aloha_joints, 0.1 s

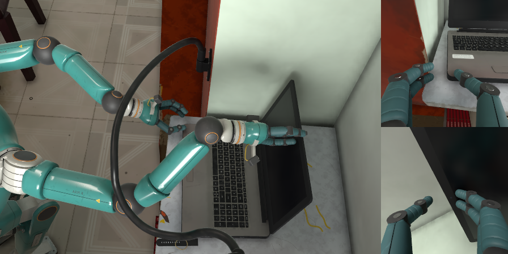R joints 97 86 -3 64 -150 60 46, 708 -701 1031, 79 -58 -18, 9 41 -91, 43, tips 0 -31 146, 12 28 147, -12 30 147. L joints 141 6 -83 64 -141 50 -19, 623 -354 791, 70 -58 -42, -65 -76 -3, 38, tips 0 27 145, 12 -28 146, -12 -28 147. Torso joints 166. Camera 44 -980 2032, 39 39 -83, 75 -66 4
[2.466, 0.112, -1.448, 1.108, -2.464, 0.878, -0.334, 0.30, 0.000, 0.027, 0.145, 0.012, -0.028, 0.146, -0.012, -0.028, 0.147, 1.686, 1.493, -0.056, 1.120, -2.617, 1.044, 0.810, 0.34, 0.000, -0.031, 0.146, 0.012, 0.028, 0.147, -0.012, 0.030, 0.147, 0.166]

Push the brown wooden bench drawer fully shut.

[2.463, 0.105, -1.457, 1.098, -2.449, 0.876, -0.353, 0.31, 0.000, 0.029, 0.145, 0.012, -0.027, 0.147, -0.012, -0.028, 0.147, 1.687, 1.484, -0.061, 1.099, -2.624, 1.022, 0.806, 0.39, 0.000, -0.031, 0.146, 0.012, 0.040, 0.149, -0.012, 0.029, 0.147, 0.165]
